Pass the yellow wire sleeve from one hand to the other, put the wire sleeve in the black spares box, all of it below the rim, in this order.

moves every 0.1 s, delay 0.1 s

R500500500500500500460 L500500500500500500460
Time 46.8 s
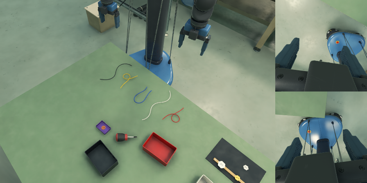C555 R458672492500600500414500551094e464623571 L559652415500600500414500551094e557618491

R496497497498498500460 L494504501500501500460
R490494492496495500460 L484510501500503500460
R483490487493492499500 L472518502500506500500
R477487483491489499460 L462524502500508500460
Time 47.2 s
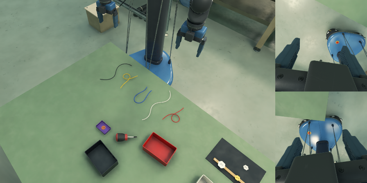C555 R455670490501600496412503546084e464623571 L554655415500600500416500554084e556618491

R475486481490488499473 L456527503500509500460
R475486480490488499500 L455528503500509500460
R475485481490488499500 L456529503499509501470
R475485481490488499500 L456529503499509501500
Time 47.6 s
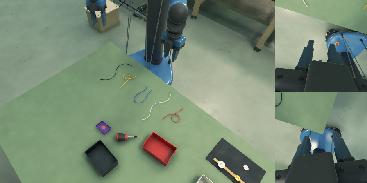C555 R444664481505598481405510528050e462623568 L535667416501600500424500565026e551619493

R476485481489488499500 L456529503500510501500
R476485481489488499500 L456528503500510501500
R476485481490488499500 L456529503500509500500
R476485481490488499500 L456531502499509500500
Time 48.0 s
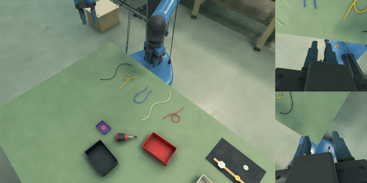C555 R433657473512594467401515508050e458622564 L515681418500600501435500576018e546618492

R475484481490488499500 L459532502499509501500
R476485482490488499500 L463534502500509501500
R480487485491490499500 L471530501500508501500
R486490489493493500500 L480522501499506501500
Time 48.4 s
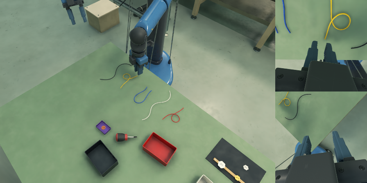C555 R422651464521587456402517487050e452620557 L498696419501600501446500584018e537613486

R492494493496496500500 L490512501
L497504500
hold
R501499501
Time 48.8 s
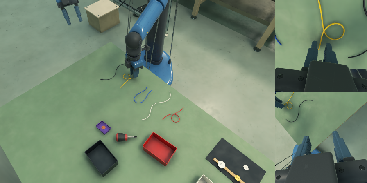C555 R419649462524585453403516481050e448619554 L494701419500600500449500586018e532610482

hold
hold
hold
L500502500
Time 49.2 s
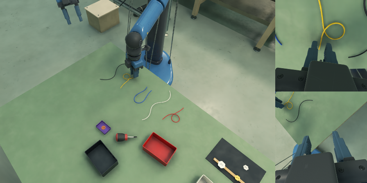C555 R419648462523585453403516481050e448619554 L494701419500600500449500586018e532610482

L500504500
L501505500
L501505499
L500505499
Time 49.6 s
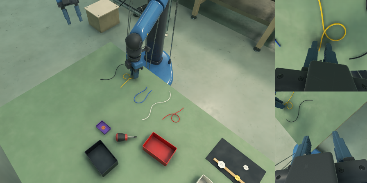C555 R419648462523585453403516481050e448619554 L494703419500600500449500586018e532610481

L500505500
L500505500
L500505500
L500500500
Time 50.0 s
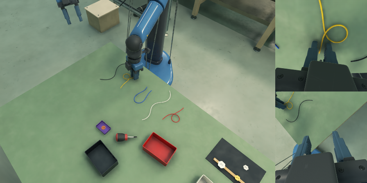C555 R419648462523585453403516481050e448619554 L494705419500600500449500586018e531608479

hold
hold
hold
hold
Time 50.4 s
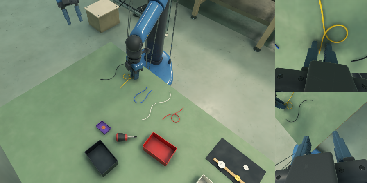C555 R419649462523585453403516481050e448619554 L494705419500600500449500586018e531609479

hold
L500500500500500500482
hold
hold
hold
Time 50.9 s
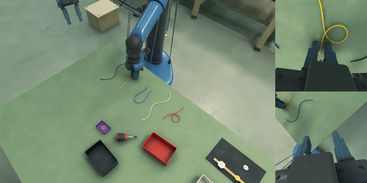C555 R419648462523585453403516481050e448619554 L494705419500600500449500586018e531608479

hold
hold
hold
hold
R505500497498498500500 L499489500500501500500
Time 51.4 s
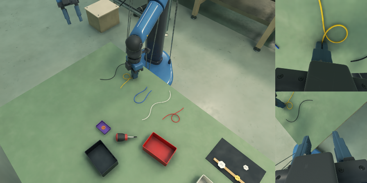C555 R419648462523585453403516481050e448619554 L494705419500600500449500586001e531608479

R510499494497496500500 L499477500500503501500
R515499492495494499500 L498465501499508504500
R519498489493492499500 L497456502499512507500
R522498488493492499500 L496452503499513507500
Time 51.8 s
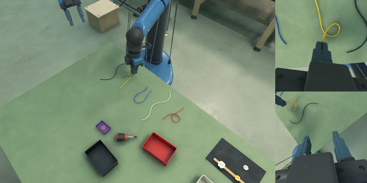C555 R424648459528582450405516473050e449619554 L493693419496600499457499590001e534612485

R522498488493491499500 L495451503499514507500
R521499487492491499500 L492452504500515508500
R521499487492491499500 L489453506500515508500
R521499487493491499500 L485456510499515507500
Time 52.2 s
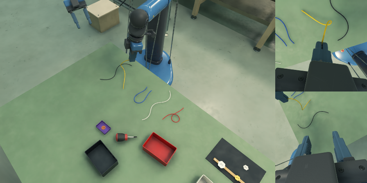C555 R434648453536575445410513459050e451619554 L490671420483599499477497597001e539616490

R521498487493491499500 L480459513499515508500
R521499488492491499500 L474462517499515508500
R520501489492492499500 L470465520499515508500
R518503489493493499500 L467471522499515508500
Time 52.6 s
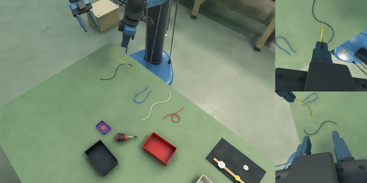C555 R444648447545568442417508445050e452619552 L481653427472596502500498600001e538616491

R516505489495494499500 L467476522500513507500
R514508488495494500500 L475482517500510505500
R513510488495494500500 L484488511500507504500
R513510488496495499500 L492494506
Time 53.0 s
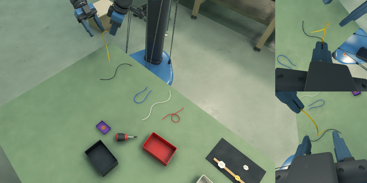C555 R451651442551563442423504436050e452618550 L468644435464593507518500598001e534615492

R512510489496496499500
R510508491496496500500
R507505494497497500500
R503503498
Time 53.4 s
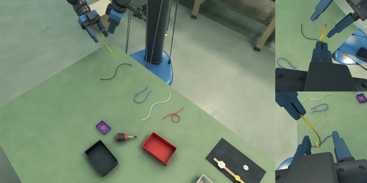C555 R456655437556559442427500431050e452617546 L467643436463593508520500598001e534615492

hold
hold
hold
hold
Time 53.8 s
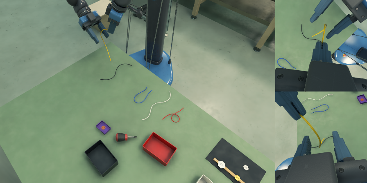C555 R456655437556559442428500431050e452617546 L467643436463593508520500598001e534615492

R500494501
R499489503
R499492503
hold
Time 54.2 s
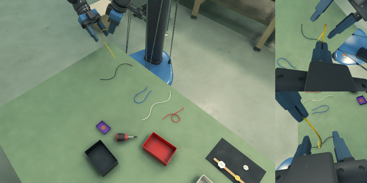C555 R456653438556559441428500431050e452617546 L467643436463593508520500598001e534615492

hold
hold
R500499500500500500460 L500500500
R500499500500500500460
